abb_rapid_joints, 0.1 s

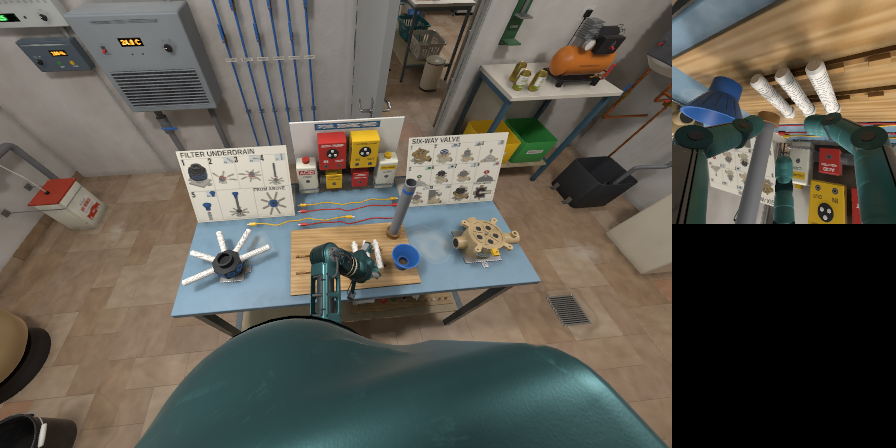R joints 25 3 101 -48 -100 -36, 383 -289 968, 36 -58 -73, 92 33 19, 45, tips 0 -31 152, 27 15 153, -27 15 152. Torso joints 827. Base. Head -26 55. Camera 94 -31 1711, 52 -25 -82, -44 -90 0
MoveAbsJ [24.9,3.0,100.8,-47.7,-100.3,-35.9], vmax, fine, tool0;
g_MoveTo 44.8;
Set_thumb [0.0,-30.6,152.3];
Set_index [26.6,15.4,152.7];
Set_middle [-26.6,15.4,152.3];
Set_torso [827.0];
Set_base [0.0,0.0,0.0];
Set_head [-25.9,55.0];

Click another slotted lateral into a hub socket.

MoveAbsJ [20.0,11.6,87.5,-48.0,-106.9,-33.6], vmax, fine, tool0;
g_MoveTo 44.7;
Set_thumb [0.0,-30.4,152.2];
Set_index [26.9,14.8,152.9];
Set_middle [-26.2,15.6,152.2];
